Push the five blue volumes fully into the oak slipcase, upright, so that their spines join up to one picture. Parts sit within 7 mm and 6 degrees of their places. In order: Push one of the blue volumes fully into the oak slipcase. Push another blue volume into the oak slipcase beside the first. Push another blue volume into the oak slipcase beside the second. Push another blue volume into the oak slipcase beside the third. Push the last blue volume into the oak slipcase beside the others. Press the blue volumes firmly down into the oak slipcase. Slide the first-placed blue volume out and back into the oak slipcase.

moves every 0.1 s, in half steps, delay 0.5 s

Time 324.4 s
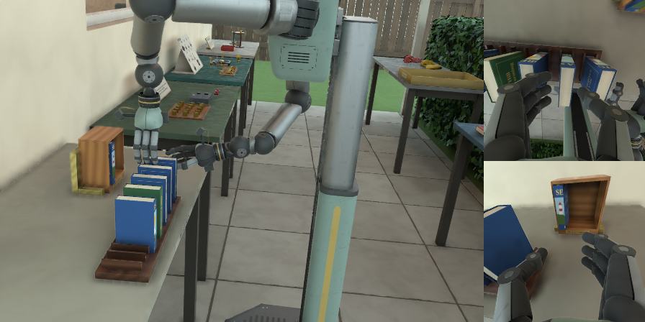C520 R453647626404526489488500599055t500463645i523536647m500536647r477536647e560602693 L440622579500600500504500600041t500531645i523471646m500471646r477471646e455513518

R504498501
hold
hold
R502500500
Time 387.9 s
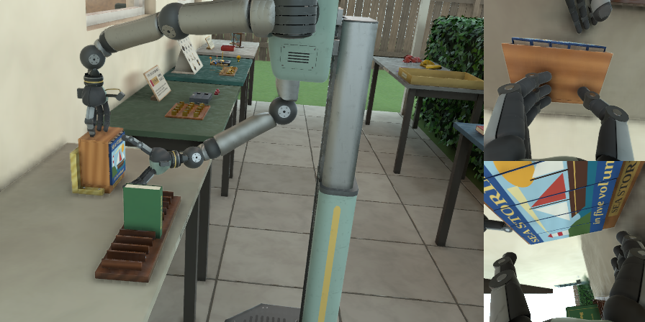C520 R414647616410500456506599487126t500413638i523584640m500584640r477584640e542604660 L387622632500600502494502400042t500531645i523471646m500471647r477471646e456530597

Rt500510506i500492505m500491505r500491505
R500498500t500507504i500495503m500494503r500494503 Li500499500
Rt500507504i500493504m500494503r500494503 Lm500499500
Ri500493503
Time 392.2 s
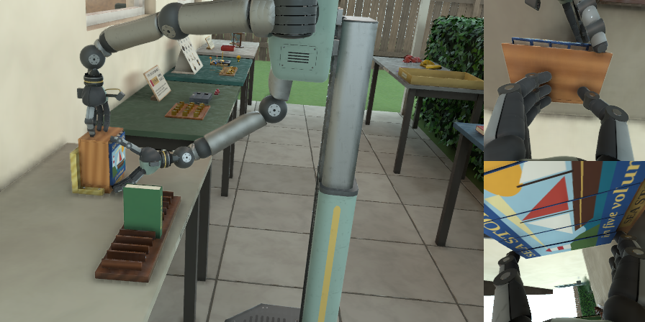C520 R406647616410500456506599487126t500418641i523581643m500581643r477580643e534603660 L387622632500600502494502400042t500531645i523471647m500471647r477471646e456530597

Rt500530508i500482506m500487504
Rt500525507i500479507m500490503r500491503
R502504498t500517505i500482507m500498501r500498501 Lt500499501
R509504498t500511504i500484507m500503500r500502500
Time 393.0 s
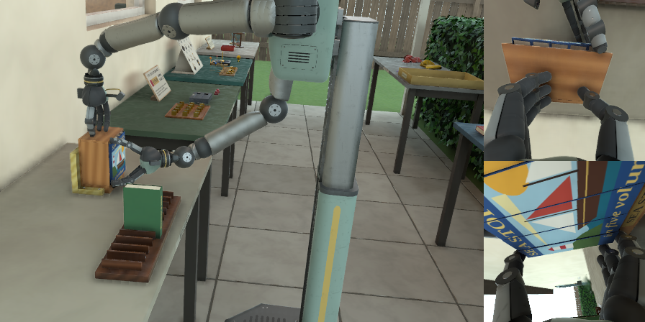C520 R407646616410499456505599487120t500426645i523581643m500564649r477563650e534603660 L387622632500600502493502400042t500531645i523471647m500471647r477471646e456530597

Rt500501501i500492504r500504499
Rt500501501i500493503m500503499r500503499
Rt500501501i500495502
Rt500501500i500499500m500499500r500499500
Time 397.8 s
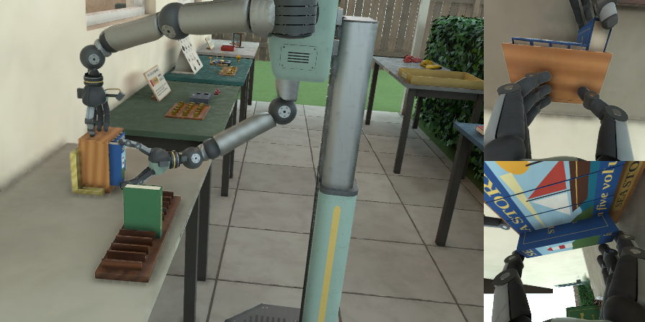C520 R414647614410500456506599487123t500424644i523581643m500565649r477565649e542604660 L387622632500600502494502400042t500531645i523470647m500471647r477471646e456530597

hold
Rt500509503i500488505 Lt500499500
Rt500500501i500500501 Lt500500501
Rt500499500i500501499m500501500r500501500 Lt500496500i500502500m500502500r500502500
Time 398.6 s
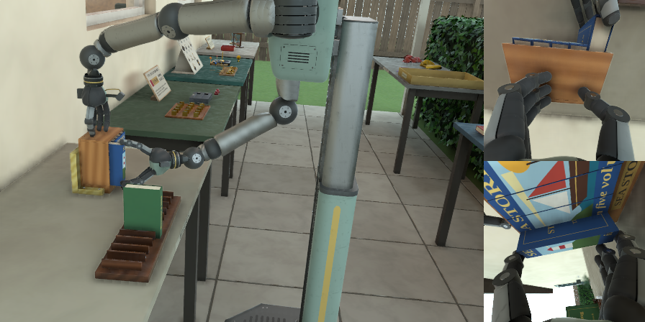C520 R415647614410500456506599487118t500425644i523581643m500560650r477560650e543604660 L387622632500600503494503400043t500531644i523471646m500471646r477471646e456530597

Rt500492495i500506495m500515494r500515494 Lt500500501m500499501r500499501
Ri500504497m500516493r500516493 Lt500503502i500498501m500498501r500498501
Rt500496497i500500499m500513493r500514493 Lt500504502m500497501
Ri500498501m500508496 Lt500505502i500498501r500497501
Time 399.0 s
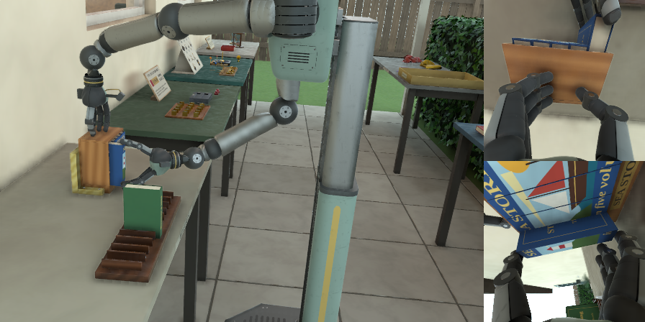C520 R415647614410500456506599488122t500423644i523582642m500562650r477562650e543604660 L387622632500600503494503400033t500526643i523474646m500475646r477475645e456530597

Ri500497502 Li500497501
Ri500497502m500503499r500502499 Lt500506502
Ri500497502 Lm500497501
hold
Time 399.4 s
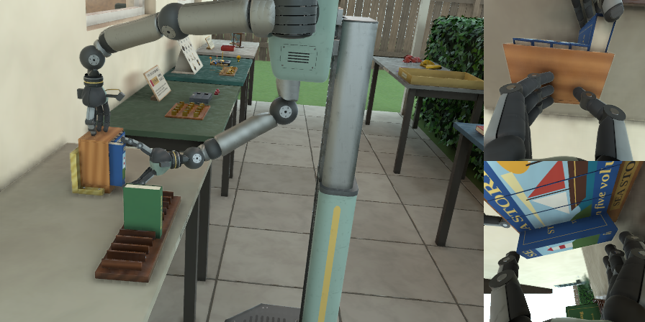C520 R415647615410500456506599487126t500416640i523587639m500576645r477576645e543604660 L387622632500600503493503400030t500523643i523475646m500475646r477475646e456530597

Rr500501500 Lt500506502
R502500498
R504500499
R511498498 Lr500497500
R521498497
R525500497t500502502i500498502m500496503r500495503
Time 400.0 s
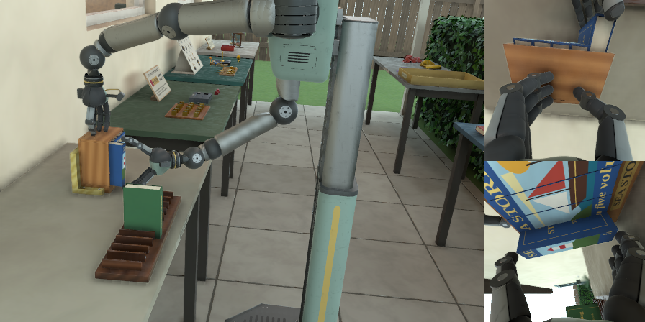C520 R415647615410500456506599487126t500416639i523583641m500582642r477582642e543604660 L387622632500600503493503400031t500523643i523474646m500474646r477474646e456530597

R518502500t500505504i500494504m500492505r500492505
R510502502t500508505i500491505m500489504r500489504 Lt500507501
R505502503500500498500t500511505i500489504m500488503r500488503
Rt500512503i500488502m500488501r500488501
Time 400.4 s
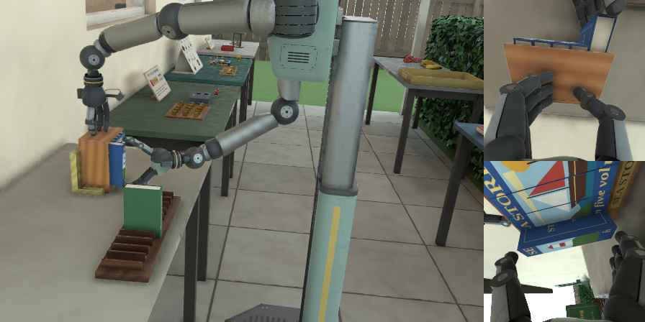C520 R416647614410500456506599487126t500416639i523583641m500582642r477583642e544604659 L387622632500600503493503400032t500523643i523474646m500474646r477473646e456530597

R502500500501500496500t500510501i500490501m500490500r500490500
Ri500495500m500496500r500496500
R500500498498500498500t500503500i500496500m500497500r500497500
Rt500502500i500496500
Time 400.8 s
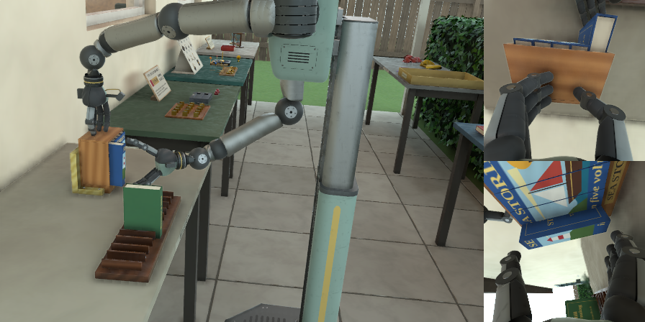C520 R420647615410500456506599487126t500420643i523577645m500574646r477574646e548604659 L387622632500600503493503400032t500524643i523474646m500474646r477472646e456530597

Rt500503500i500496500
R498498500t500504500
R496498501t500505500
R490498500t500507501i500497500m500497500r500496500
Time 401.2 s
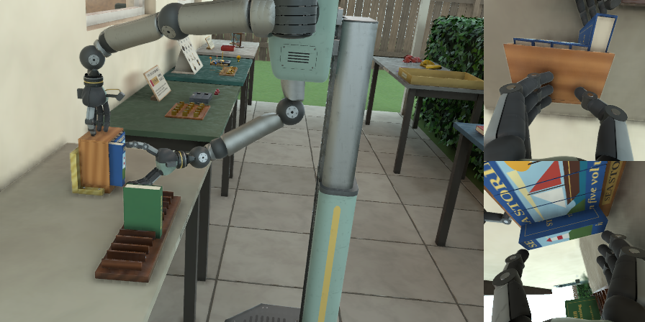C520 R420647615410502456508599488114t500431645i523565647m500563647r477563647e549604659 L387622632500600503493503400034t500526643i523474646m500474646r477472646e456530597

R484500500t500500499i500500499m500499500r500499500
R477500501t500502500i500499500m500499500r500499500
R475500503t500500499i500501500m500501500r500501500
R473498502t500501500i500501500
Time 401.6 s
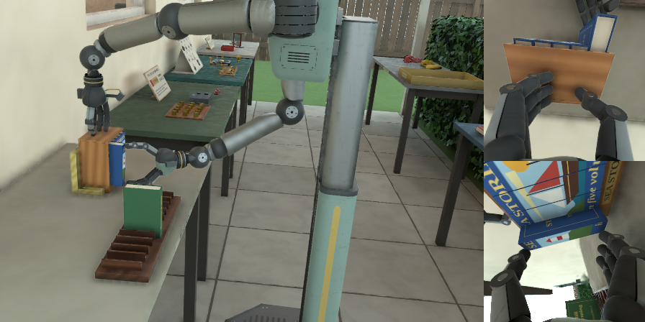C520 R420647615410502456509599487109t500435645i523561647m500562647r477562647e548604659 L387622632500600503493503400034t500526643i523474646m500474646r477472646e456530597

R473498500i500501500
R475498501t500501500
R477500501
R482500500
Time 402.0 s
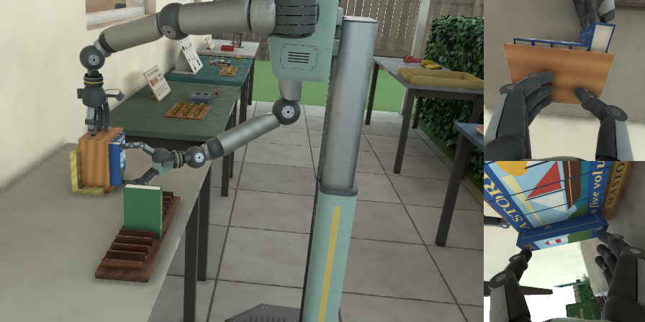C520 R416647615411502455509599487106t500436645i523560646m500560647r477560647e545604659 L387622632500600503493503400034t500526643i523474646m500474646r477472646e456530597

R487498501
Ri500500501
hold
Rt500502501i500499501
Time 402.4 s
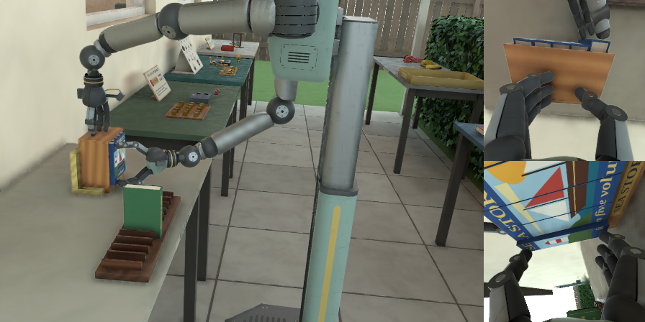C520 R411647615410502455509599487107t500437645i523561646m500561647r477560647e540604659 L387622632500600503493503400034t500526643i523474646m500474646r477472646e456530597

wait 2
R492498498
R490498500500500500500i500498500
R484498498
R478498497502500500500
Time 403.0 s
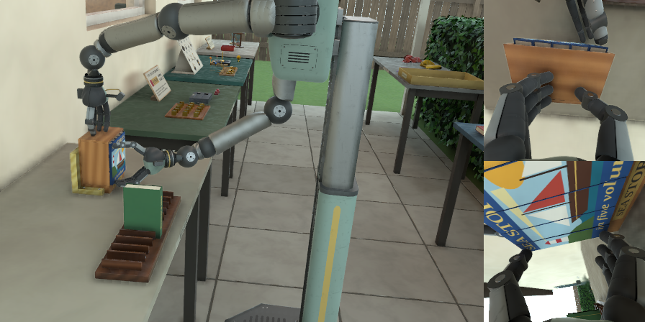C520 R410647616410502456508599487106t500437645i523562647m500561647r477560647e538604660 L387622632500600503493503400034t500526643i523474646m500474646r477472646e456530597

R474496498i500498500
hold
R473494500
Rt500503501i500498501 L501510496
hold
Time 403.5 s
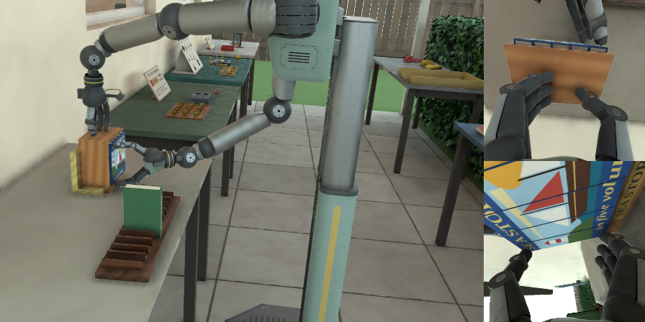C520 R410648615411501455508599487107t500436645i523562646m500561647r477560647e537604660 L387622632500600503493503400036t500527643i523474646m500474646r477472646e456530597

hold
R480494500i500497502
R488494499t500504501
R498496500
R510496500t500501501i500498502m500502500r500503500
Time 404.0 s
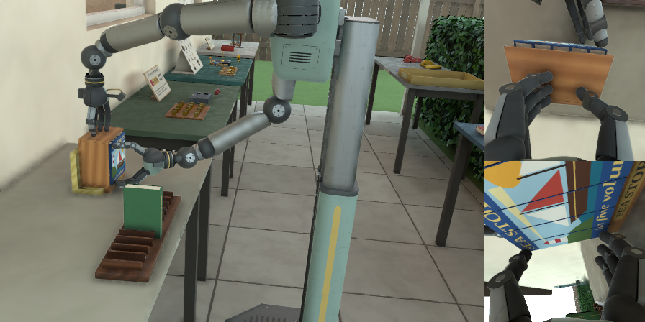C520 R409648615410501456507599488107t500436645i523562646m500561647r477560647e536604660 L388622632500600503493503400037t500528643i523473646m500473646r477472646e456531597

R518498502t500496501i500502502m500505500r500506500
R519500506t500490500i500508500m500509500r500509500
R514500520t500489500i500511499m500510500r500510500
R509498535500500502500t500488498i500512497m500511498r500511498e505500503
R507498549t500487495i500513495m500510496r500511496e502500498
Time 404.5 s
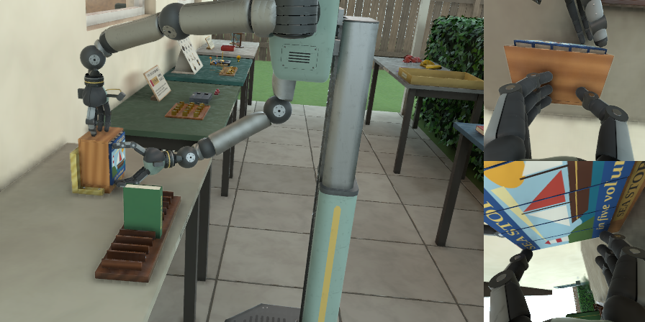C520 R410647616410501456507599488105t500438645i523562647m500561647r477560647e537604659 L388622632501600503494503400037t500528643i523473646m500473646r477472646e456530597

R506498555500500502500t500486493i500512494m500511494r500511494e503502507
R506498555i500509495m500509495e501502515
R507498553t500493496e497502514
R505498540e497500512
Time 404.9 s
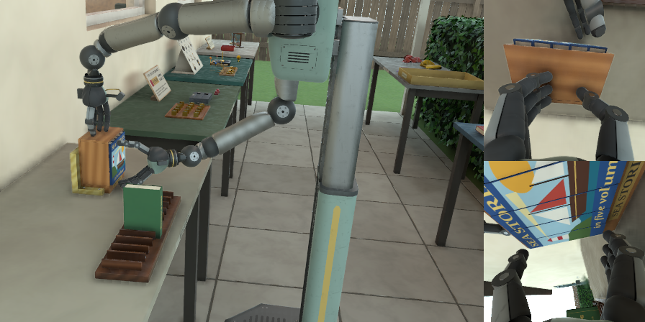C520 R413647619410501456507599488125t500429646i523570647m500572647r477571647e541604660 L387622632500600503493503400038t500528643i523473646m500473646r477472646e456530597

R503498523r500501499e498502510
R502500511
R501500504
hold
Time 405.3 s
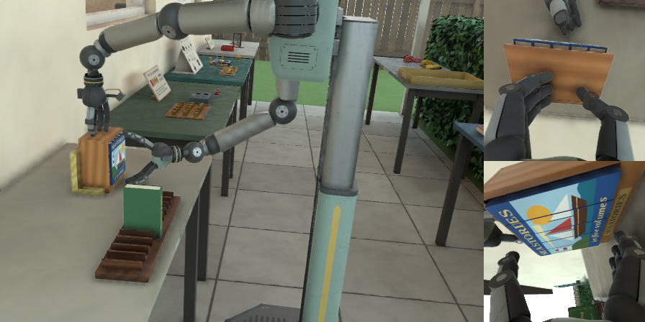C520 R414647631410500456506599488126t500416640i523583642m500583641r477583641e542605661 L387622632500600503493503400038t500528643i523473646m500473646r477472646e456530597

hold
hold
hold
hold
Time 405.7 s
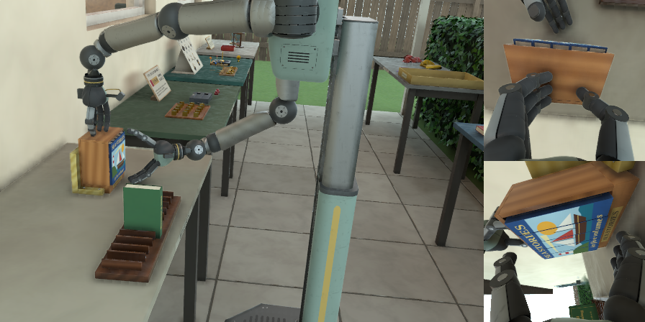C520 R415647636410500456506599488126t500413638i523584641m500584641r477584640e543605663 L387622632500600503493503400038t500528643i523473646m500473646r477472646e456530597

R498500498
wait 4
Re501502515
Re503502525
R501500496
R500498490e499502506
R498498473
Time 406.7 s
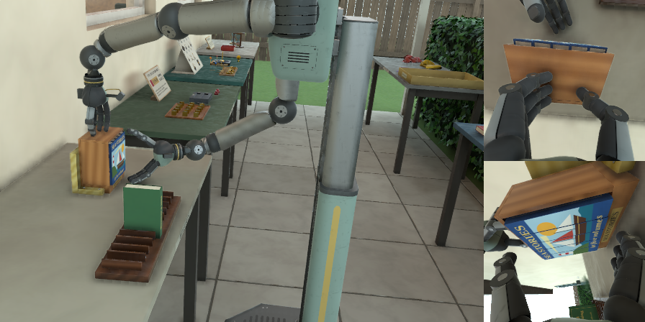C520 R414647636410500456506599488126t500413638i523584641m500584641r477584640e542605663 L387622632500600503493503400038t500528643i523473646m500473646r477472646e456530597

R495500448
R494502425
R492502416e482494469
R490500428e479496483
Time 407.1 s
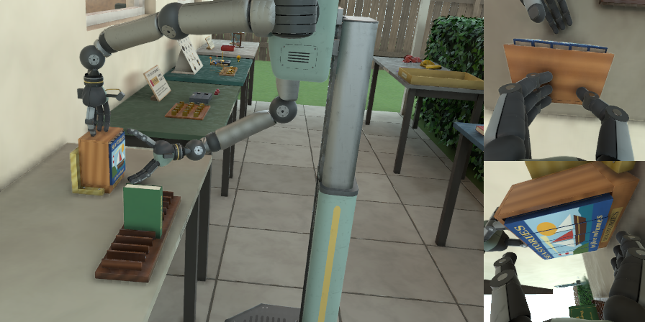C520 R414647635410500456506599488126t500413638i523584641m500584641r477584640e543605666 L387622632500600503493503400038t500528643i523473646m500473646r477472646e456530597

R485502456e477498495
R480500479500500500500e471498500
R475498494e469498503
R476500499t500504502i500497502m500496502r500499501
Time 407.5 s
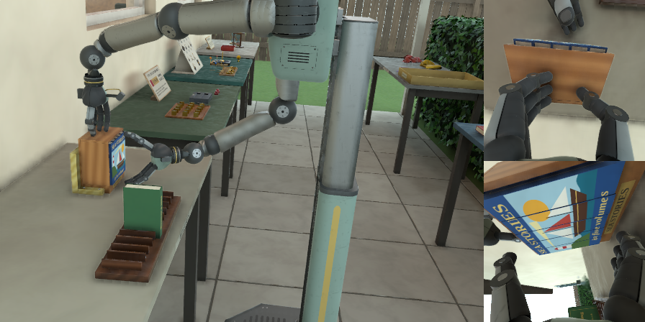C520 R414647625410500456506599488126t500413638i523584641m500584641r477584640e542605662 L387622632500600503493503400038t500528643i523473646m500473646r477472646e456530597

R481500502t500506504i500494504m500494504r500495504
R489498502t500505503r500492505
R496498499t500504503i500494503m500495503r500495503
Rt500505503i500493503m500494503r500494503
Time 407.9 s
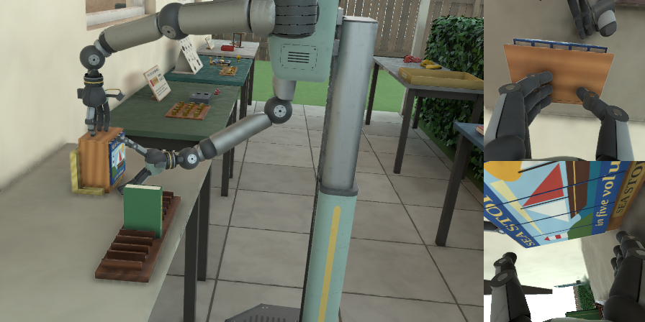C520 R410648614410500456506599488126t500413638i523584641m500584641r477584640e536604660 L387622632500600503493503400038t500528643i523473646m500473646r477472646e456530597

Rt500505503
R498496500t500506503i500494503
Rt500511505i500493503m500495502r500496502
Rt500523508i500486506m500488504r500490504
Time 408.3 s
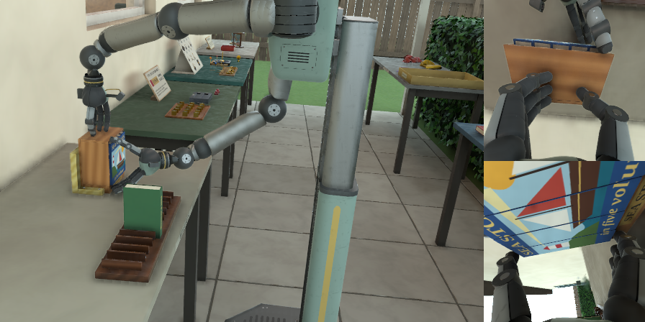C520 R406648615410500456506599488126t500417641i523581643m500580643r477581643e533603660 L387622632500600503493503400038t500528643i523473646m500473646r477472646e456530597

Rt500532509i500480507m500483505r500485505
R498500498t500523507i500484506m500490503r500491503
R500502498t500516506i500485506m500497501r500497501
R503504497t500512504i500487505m500503499r500503499
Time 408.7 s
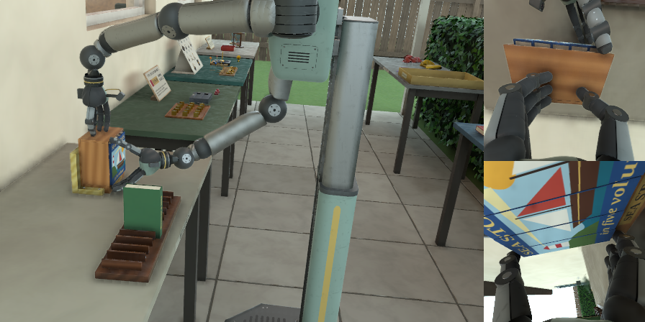C520 R406647615410500456506599488126t500419642i523580644m500575646r477575646e533603660 L387622632500600503493503400038t500528643i523473646m500473646r477472646e456530597

R505504497t500508503i500489505m500505499r500505499
R505502497t500505502i500491504m500506498r500506498
Rt500503501i500492503m500506498r500506498
Rt500502501i500493503m500505498
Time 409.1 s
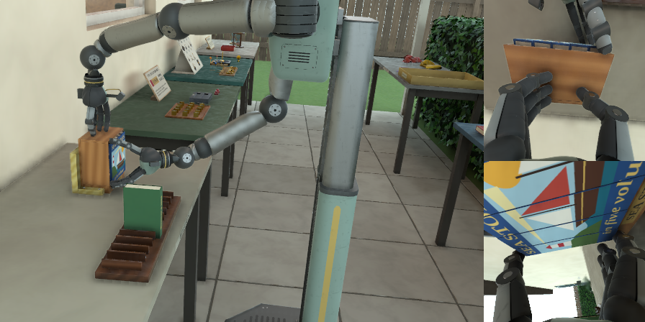C520 R407647615410499456505599487118t500425645i523580644m500561651r477563650e534603660 L387622632500600503493503400038t500528643i523473646m500473646r477472646e456530597

Rt500502500m500504498r500504498
Rt500502501i500495502m500503499
Rt500501501m500503499
R504500499t500501501i500496502r500502500
